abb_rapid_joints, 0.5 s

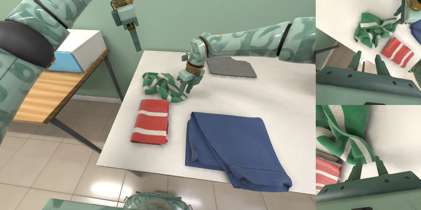R joints 125 14 -124 73 -79 79 -12, 615 -88 36, -6 10 -99, 58 -81 -12, 38. L joints 114 18 -64 59 137 -137 25, 662 133 229, 7 -17 -98, -93 -36 -1, 42. Torso joints 163. Base. Head 6 51. Camera 226 7 407, 62 6 -78, 10 -100 0
T_ROB_R: MoveAbsJ [125.2,14.4,-124.0,73.4,-78.8,78.5,-12.0], vmax, fine, tool0;
T_ROB_R: g_MoveTo 38.1;
T_ROB_L: MoveAbsJ [114.4,17.8,-64.3,58.5,137.3,-136.9,24.8], vmax, fine, tool0;
T_ROB_L: g_MoveTo 41.5;
Set_torso [163.3];
Set_base [0.0,0.0,0.0];
Set_head [5.6,51.5];

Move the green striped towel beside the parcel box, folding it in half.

T_ROB_R: MoveAbsJ [124.4,13.3,-125.1,73.7,-80.4,77.1,-9.7], vmax, fine, tool0;
Set_base [0.2,0.0,0.0];
